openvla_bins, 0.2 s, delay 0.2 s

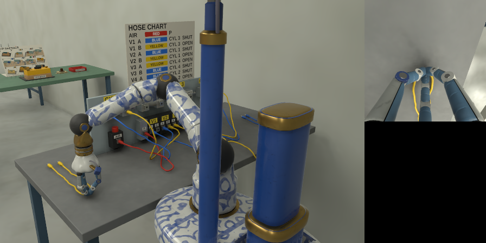R -333 248 1179, 0 95 33, -98 7 -18, 0, tips 0 -5 147, 5 3 147, -7 4 147. Base. Camera 647, 0 -94 -33

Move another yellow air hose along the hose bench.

145 132 121 128 128 128 62 128 128 128 128 128 128 128 128 128 128 128 128
